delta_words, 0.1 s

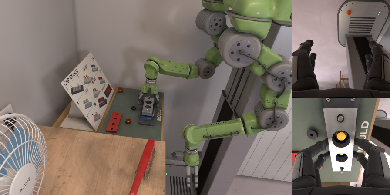R 75 657 971, 0 100 -1, 100 0 -8, 49, tips 18 -32 146, 18 33 146, -18 33 146, -18 -32 146. L 301 824 654, 17 99 -1, 5 0 100, 126, tips 18 74 147, 18 -74 147, -18 -74 147, -18 74 147. Base. Camera 1520, 5 53 85, 100 -10 0

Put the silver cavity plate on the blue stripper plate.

R down 9 tipaway 0 close 15t500533487i500452477m500452477r500547477 B500500500
